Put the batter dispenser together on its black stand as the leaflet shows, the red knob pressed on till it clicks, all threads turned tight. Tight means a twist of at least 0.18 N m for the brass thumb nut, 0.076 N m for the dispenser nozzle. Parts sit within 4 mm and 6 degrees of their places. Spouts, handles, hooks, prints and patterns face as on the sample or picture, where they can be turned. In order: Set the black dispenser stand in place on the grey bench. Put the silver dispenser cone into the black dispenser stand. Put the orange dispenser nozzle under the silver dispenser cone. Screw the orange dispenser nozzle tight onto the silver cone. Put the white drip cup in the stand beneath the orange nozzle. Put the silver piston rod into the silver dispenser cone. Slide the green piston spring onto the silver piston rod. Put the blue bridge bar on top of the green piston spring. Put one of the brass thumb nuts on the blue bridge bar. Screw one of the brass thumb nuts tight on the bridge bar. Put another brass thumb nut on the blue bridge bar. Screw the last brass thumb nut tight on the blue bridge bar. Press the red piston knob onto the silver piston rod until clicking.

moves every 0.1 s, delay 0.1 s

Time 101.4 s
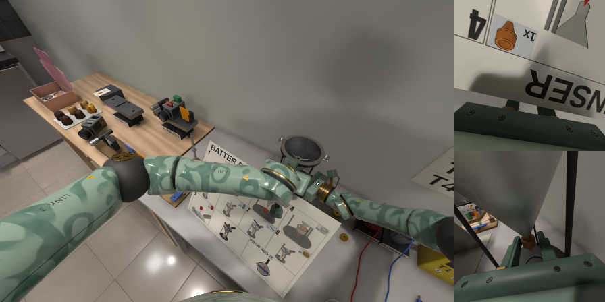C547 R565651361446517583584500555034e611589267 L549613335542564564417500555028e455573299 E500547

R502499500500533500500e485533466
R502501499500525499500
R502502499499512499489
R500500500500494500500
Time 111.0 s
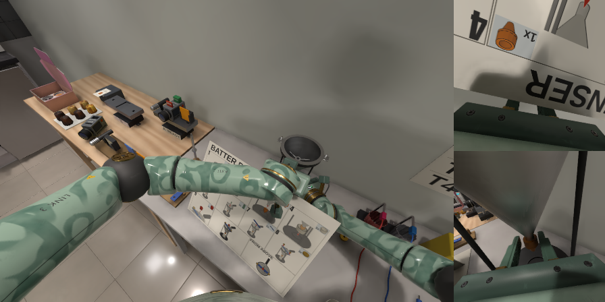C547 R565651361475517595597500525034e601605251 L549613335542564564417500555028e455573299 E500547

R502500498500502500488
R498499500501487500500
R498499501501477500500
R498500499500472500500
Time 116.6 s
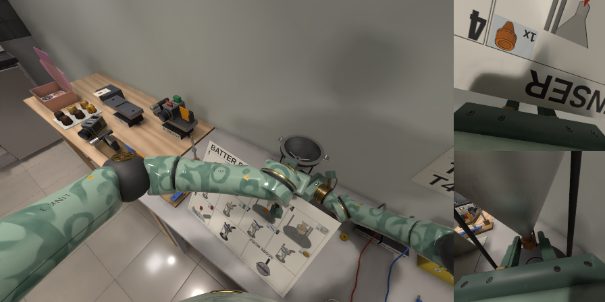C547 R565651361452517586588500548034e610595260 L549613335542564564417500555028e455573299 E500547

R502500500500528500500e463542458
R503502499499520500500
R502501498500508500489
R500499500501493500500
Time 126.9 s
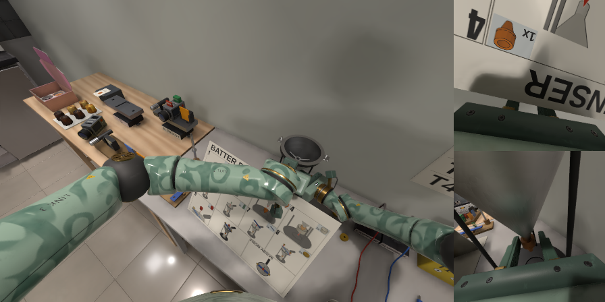C547 R565650361452517586587500549037e610594261 L549613335542564564417500555028e455573299 E500547

R501500500500528500500e457548451
R504501499500520500500
R505502497500510500485
R500499499501495500500
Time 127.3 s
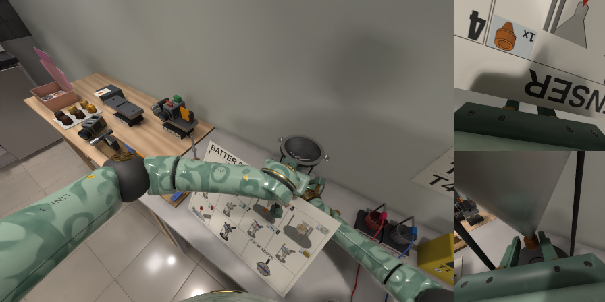C547 R566650361483518597598500517037e598608247 L549613335542564564417500555028e455573299 E500547

R497499500500481500500
R499500500500474500500
R500500499500471500500
R500500498499468500495
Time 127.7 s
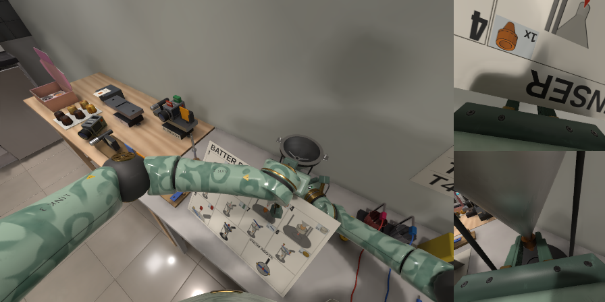C547 R564650361457516589590499543025e610593262 L549613335542564564417500555028e454573299 E500547

R500500497498470499500
R500501498498482499500
R500500500499500500510
R501500501500519500509
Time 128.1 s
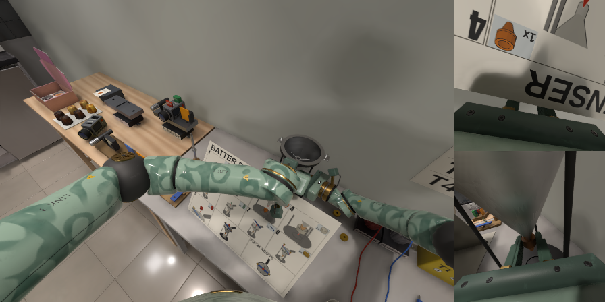C547 R564650360431517570571499570026e609588271 L549613335542564564417500555028e455573299 E500547

R501500501500530500500
R501500501499531500500
R500499501500530500500
R502500500500527499500
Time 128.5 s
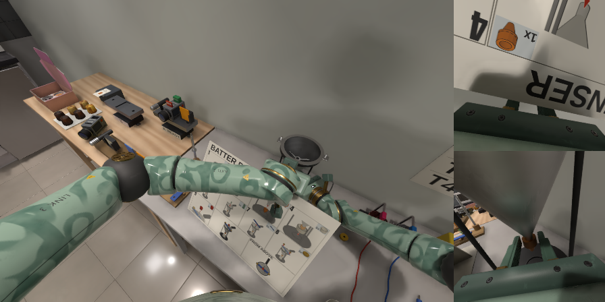C547 R565650361464517592593500536034e605601254 L549613335542564564417500555028e455573299 E500547

R505502498499517499500
R503501498500505500488
R499499500501490500500
R497499500500479500500
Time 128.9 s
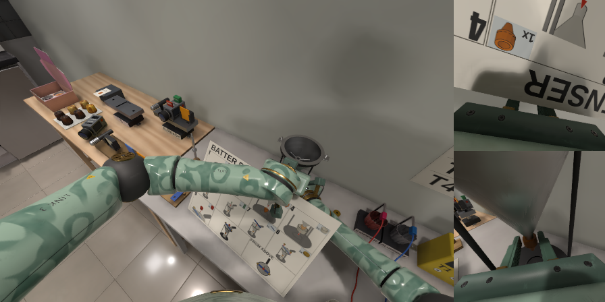C547 R565650361480517597598500520025e602605250 L549613335542564564417500555028e455573299 E500547

R499500499500474500500
R500500498500470500495
R500500498499469500500
R501500498498476500500
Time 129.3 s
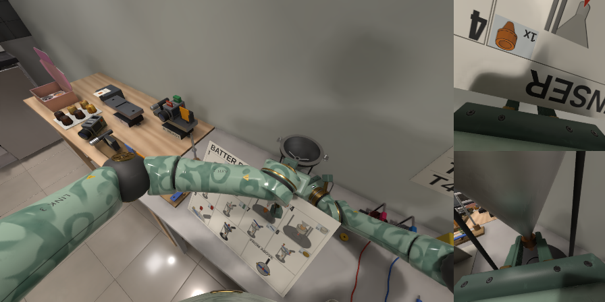C547 R564650360444516581582499557025e611589268 L549613335542564564417500555028e455573299 E500547

R500500499498486500500
R500500499499494499500
hold
hold
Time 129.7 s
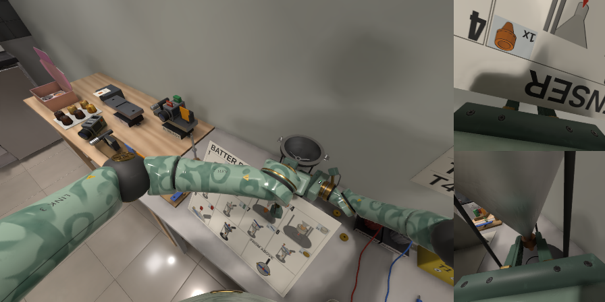C547 R564650360430517570571499571025e609587273 L549613335542564564417500555028e455573299 E500547

hold
R500500500499500500512
hold
hold
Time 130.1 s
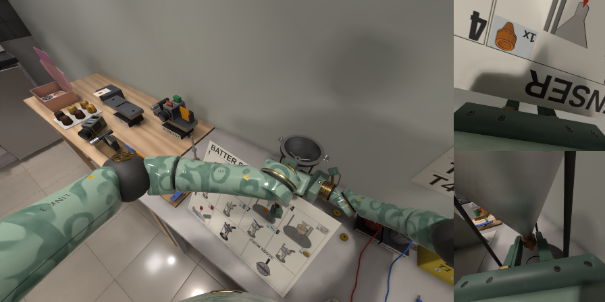C547 R564651360430518569571500571037e609587273 L549613335542564564417500555028e455573299 E500547

hold
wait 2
R500499501501515500500
R501499502501529500500
R501500500500532500500
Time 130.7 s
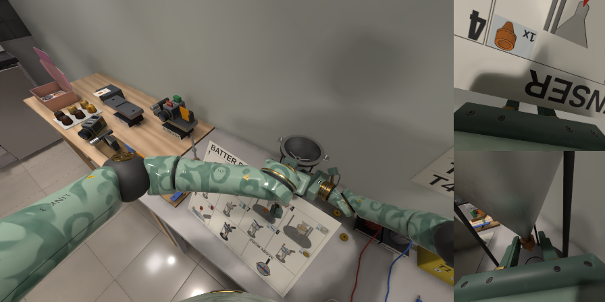C547 R564650360441517579580500560037e611591265 L549613335542564564417500555028e455573299 E500547

R501500500500530500500e480539455
R502500500500529500500
R503501499500521500500
R504502497499509500484
